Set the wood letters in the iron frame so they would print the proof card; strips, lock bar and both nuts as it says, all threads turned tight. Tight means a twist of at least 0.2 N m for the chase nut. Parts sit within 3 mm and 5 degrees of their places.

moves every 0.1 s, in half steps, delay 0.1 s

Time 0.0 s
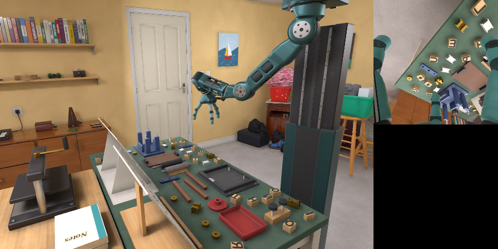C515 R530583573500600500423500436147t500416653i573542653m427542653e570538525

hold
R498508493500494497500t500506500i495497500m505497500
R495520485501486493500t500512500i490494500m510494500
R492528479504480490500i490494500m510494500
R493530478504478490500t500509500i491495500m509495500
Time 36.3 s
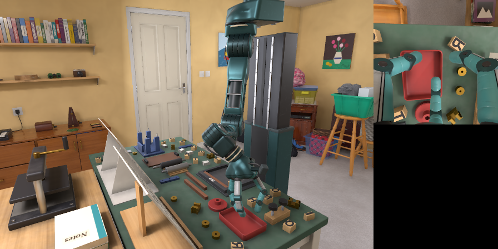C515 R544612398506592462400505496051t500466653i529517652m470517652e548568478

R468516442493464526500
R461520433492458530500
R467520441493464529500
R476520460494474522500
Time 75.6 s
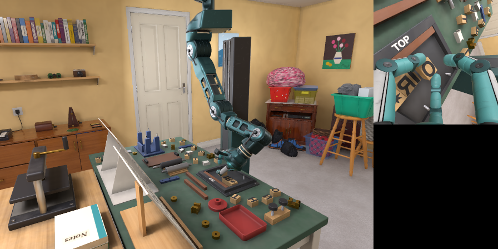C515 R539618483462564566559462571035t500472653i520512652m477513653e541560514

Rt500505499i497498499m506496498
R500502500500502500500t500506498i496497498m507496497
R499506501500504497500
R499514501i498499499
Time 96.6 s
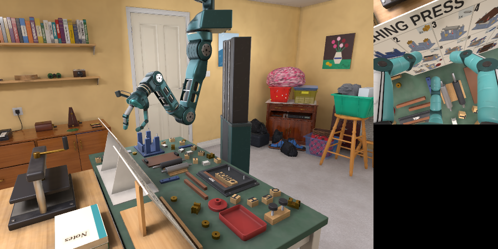C515 R434568490463592490533523592051t500466652i530517653m471517652e495569538

R379454518505532494500
R378468526507530493500
R377488536504530493500
R379510543501528496500
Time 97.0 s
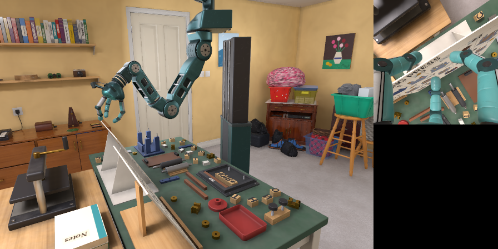C515 R409559494467594502553517583051t500466652i530517653m471517652e474557530

R387534549498526496500
R397554556497522495500
R407570562493520493500
R415578566490518491500
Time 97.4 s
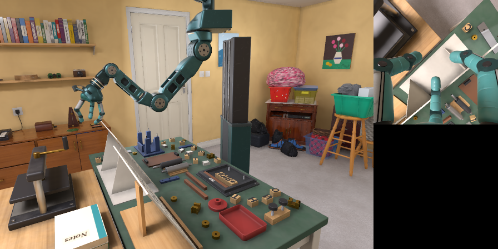C515 R382566506474596508571513570051t500466652i530517653m471517652e460549535

R423584568485516490500
R432588571481514488500
R446600573478512486500
R462604573476508484500
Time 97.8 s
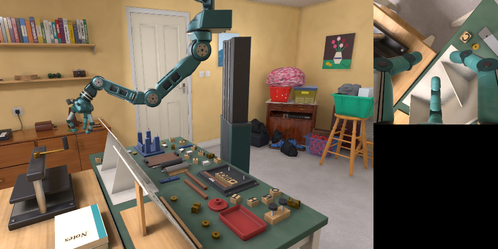C515 R369581519483599502579512561051t500466652i530517653m471517652e454545542

R476594575473508497500
R490584577471510512500
R520594571473510521500
R543600560477508525500
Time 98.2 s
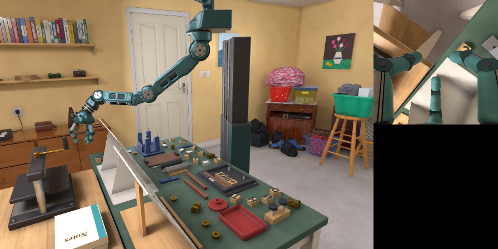C515 R363603536484597482583523551051t500466652i530517653m471517652e455547557

R554584548485508526500
R549556535490508526500
R531530519494506519500
hold
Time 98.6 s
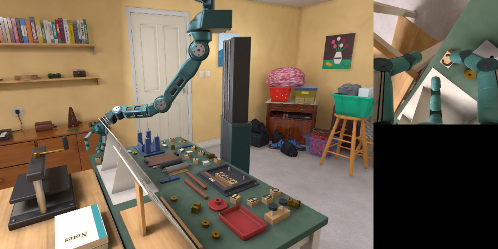C515 R373618545466590474580542543051t500466652i530517653m471517652e471561561

hold
hold
R501502499
R501504499
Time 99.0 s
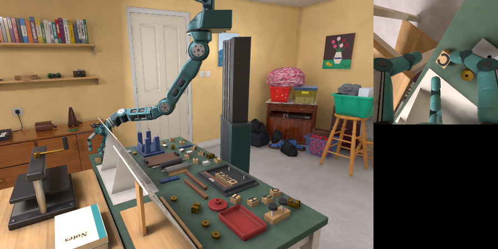C515 R373618546464590474579544542051t500466652i530517653m471517652e472561561

R498516496500502500500
R493530493500506500500
R490536494
R488532495
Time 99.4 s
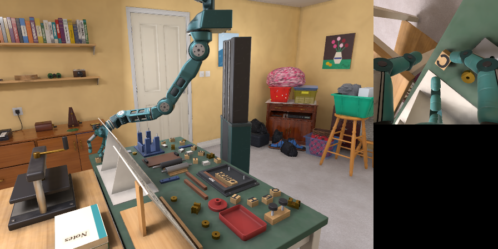C515 R372623545464590474580544540051t500466652i530517653m471517652e469559561

R491524495
R496518496
hold
hold
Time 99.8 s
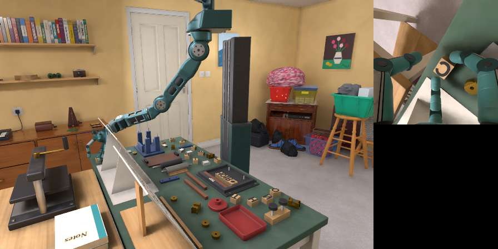C515 R370627544464590475580544540051t500466652i530517653m471517652e466557561

hold
Rt500505500i496497500m504498500
hold
Rt500505500i496497500m504498500
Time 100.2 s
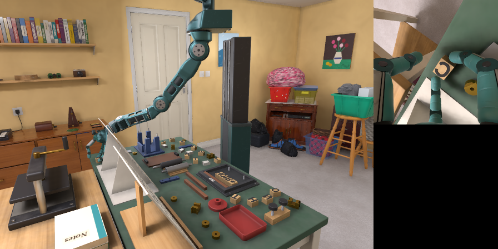C515 R370628544464590475580544540045t500469652i527516653m473515652e466557561

Rt500504500i495497500m504498500
R500500500t500502499i497498499m503498499
Rt500507498i492495497m508495497
Rt500510496i487492494m514492494
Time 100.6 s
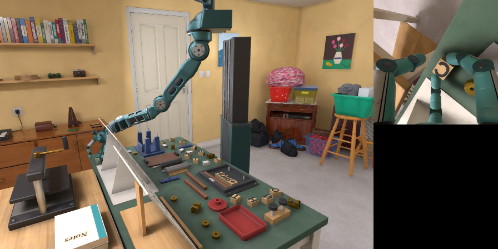C515 R370628544464590475580544540038t500473652i524514652m476514652e466557561

Rt500512496i484491493m516491493
Rt500508497
Rt500502499i486492494m513492494
Rt500490504i499500501m499500501
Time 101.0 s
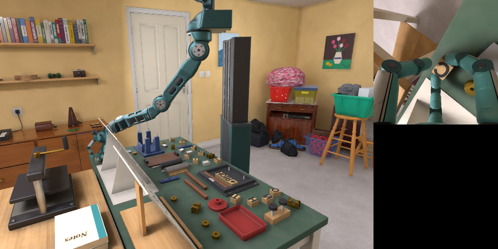C515 R370628544464590475580544540028t500485648i523513652m478513651e466557561

Rt500489505
hold
Rm501500501
hold
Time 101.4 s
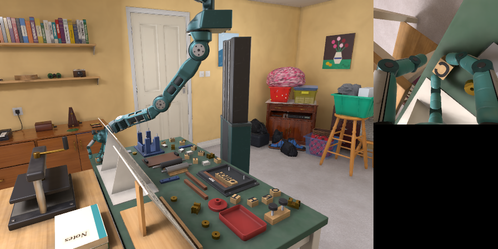C515 R370628544464590475580544540037t500474653i524514653m476514653e466557561

R500488500i497498500m502499500
R500464500i497498499
R508452509499496499500m503498499
R521458524493486496500
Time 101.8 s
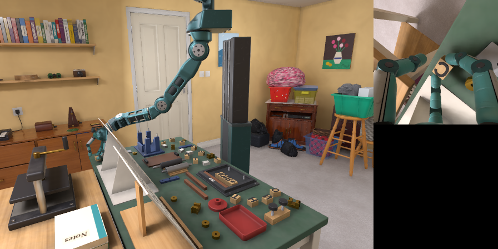C515 R371622544464590474580544541037t500474653i523513653m476514654e469559561

R542460543490476496500m504498498
R567448557489468498500i497498499
R590444556493466499500
R609450540499468499500
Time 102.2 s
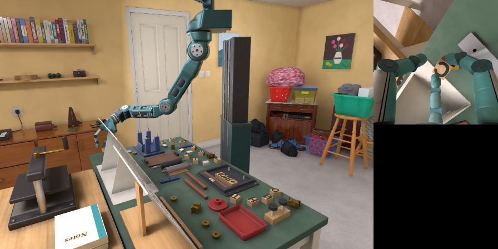C515 R384611554472588462571546554037t500474653i524514653m476514653e476563568

R620460518503470500500i496498498m504498498
R625468501506468500500
R625478485505466497500m504497498
R622488472505466494500
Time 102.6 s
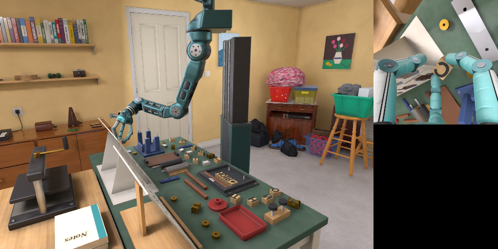C515 R407605556479589460559544568037t500474653i523514653m476514652e488568568

R619496456507466493500m505497499
R614502441509466492500i495497499
R611506430509466492500
R606510426509466492500
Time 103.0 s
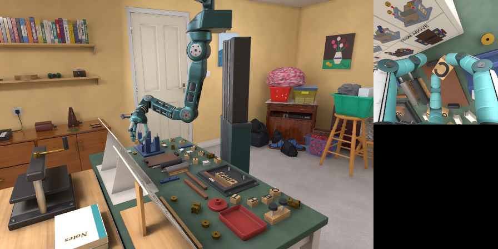C515 R431604546492592463543537582036t500474653i524514653m477513653e503573562

R606512423509464492500i495497498m505497498
R604512422509464492500
R603512420509466492500
R600512420508466494500i494497498
